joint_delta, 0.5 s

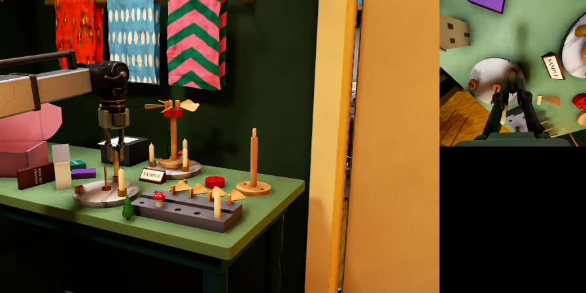R joints 3 94 145 145 0 -95 -65, 795 -41 97, 0 1 -100, 88 -48 0, 13. Torso joints 623. Base. Camera -168 -880 426, 86 45 -24, 47 -88 0

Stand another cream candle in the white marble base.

R500489500500500511500495 B500500500
